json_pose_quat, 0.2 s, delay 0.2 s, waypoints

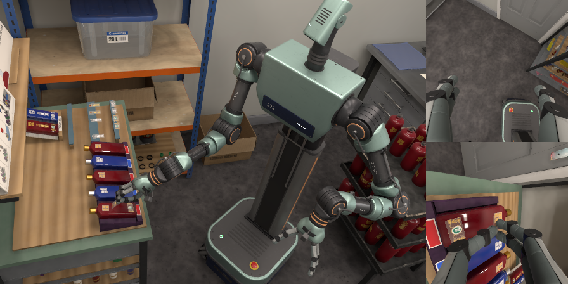R 666 -291 125, 69 -40 -60, 53 -30 80, 0, tips 0 -8 145, 12 6 146, -12 5 146. L 421 311 212, 43 0 -90, 0 -100 0, 126, tips 0 75 145, 12 -74 147, -12 -74 147. Base. Camera 1157 427 1331, -58 -41 -71, -67 73 13
{"right": {"position": [0.666, -0.291, 0.125], "rotation": [0.387, 0.776, 0.448, 0.219], "gripper": 0.000, "thumb": [0.000, -0.008, 0.145], "index": [0.012, 0.006, 0.146], "middle": [-0.012, 0.005, 0.146]}, "left": {"position": [0.421, 0.311, 0.212], "rotation": [0.001, 0.975, 0.002, 0.222], "gripper": 0.126, "thumb": [0.000, 0.075, 0.145], "index": [0.012, -0.074, 0.147], "middle": [-0.012, -0.074, 0.147]}, "base": [0.000, 0.000, 0.000]}

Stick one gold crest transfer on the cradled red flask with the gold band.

{"right": {"position": [0.667, -0.291, 0.116], "rotation": [0.373, 0.777, 0.464, 0.203], "thumb": [0.000, -0.001, 0.142], "index": [0.012, 0.001, 0.144], "middle": [-0.012, -0.001, 0.144]}, "left": {"rotation": [-0.002, 0.976, 0.001, 0.220]}}
